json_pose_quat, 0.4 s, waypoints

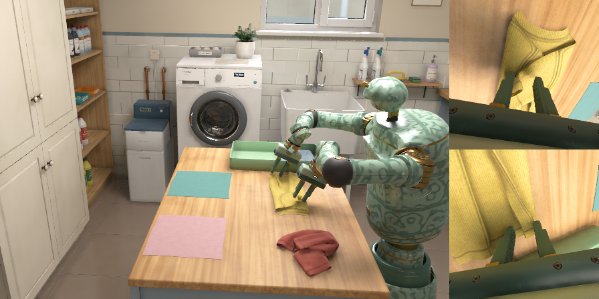R 529 -150 30, 42 3 -91, 90 4 42, 30. L 454 91 37, 43 1 -90, 90 4 43, 30. Base. Camera 662 1539 778, 5 -93 -36, -100 -6 1
{"right": {"position": [0.529, -0.150, 0.030], "rotation": [0.148, 0.673, 0.707, 0.159], "gripper": 0.030}, "left": {"position": [0.454, 0.091, 0.037], "rotation": [0.152, 0.677, 0.703, 0.156], "gripper": 0.030}, "base": [0.000, 0.000, 0.000]}

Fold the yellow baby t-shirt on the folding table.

{"right": {"position": [0.509, -0.151, 0.057], "rotation": [0.130, 0.703, 0.684, 0.143]}, "left": {"position": [0.442, 0.088, 0.068], "rotation": [0.132, 0.708, 0.680, 0.137]}}
